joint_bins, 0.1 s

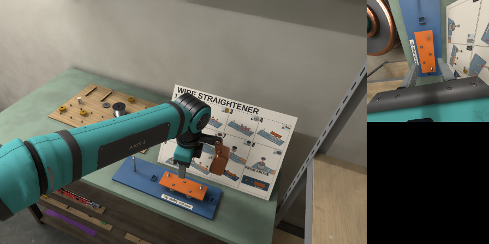R joints 45 -4 107 0 76 61, 455 -389 128, 0 0 -100, 96 -27 0, 49. Camera -41 -347 763, 74 -4 -67, 1 -100 7

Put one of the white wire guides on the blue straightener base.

124 130 119 128 136 120 106
